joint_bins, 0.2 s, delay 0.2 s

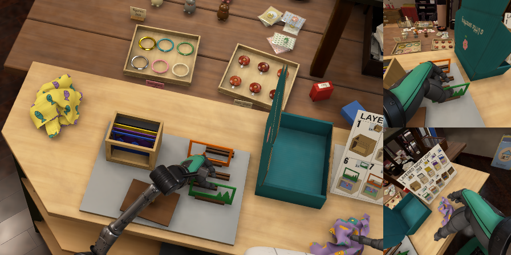R joints 10 115 66 131 -71 84 -43, 418 -142 299, 42 63 -65, 61 -73 -31, 96, tips 15 -12 123, 21 106 124, 4 106 125, -13 107 122, -28 104 102. L joints 5 61 46 135 83 -81 58, 463 300 128, 19 -57 -80, -95 -31 0, 9, tips 15 -30 124, 15 -64 125, 7 -44 75, -10 -40 66, -21 -39 59. Torso joints 107. Base. Camera -384 110 1694, 52 17 -84, 43 -90 9

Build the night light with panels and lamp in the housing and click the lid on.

128 128 128 128 128 128 128 255 128 128 128 128 128 128 128 128 128 128 128 128 128 128 128 127 127 128 129 127 128 128 24 128 127 128 128 129 128 128 128 128 128 128 128 128 128 128 128 128 128 128
